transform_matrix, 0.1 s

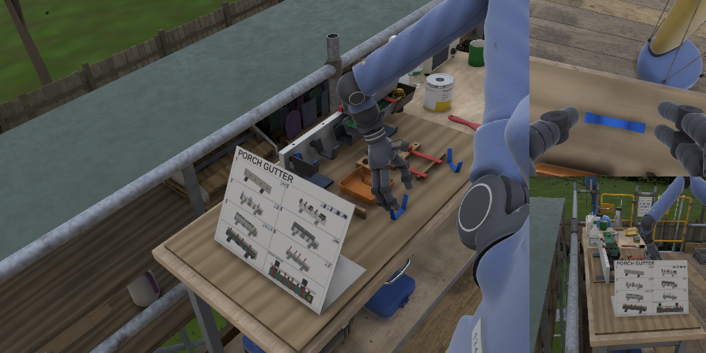R 178 -724 98, -35 29 -89, 53 84 7, 90, tips 0 -57 177, 15 55 178, -15 55 178. Base. Camera 348 389 1050, 15 -78 -61, -99 -9 -13
matrix: -0.771 0.531 -0.351 0.178 0.449 0.845 0.291 -0.724 0.451 0.067 -0.890 0.098; gripper: 0.090; thumb: 0.000 -0.057 0.177; index: 0.015 0.055 0.178; middle: -0.015 0.055 0.178
base: 0.000 0.000 0.000

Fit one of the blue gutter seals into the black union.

matrix: -0.771 0.531 -0.350 0.178 0.450 0.845 0.291 -0.723 0.451 0.067 -0.890 0.096; index: 0.015 0.056 0.178; middle: -0.015 0.056 0.178
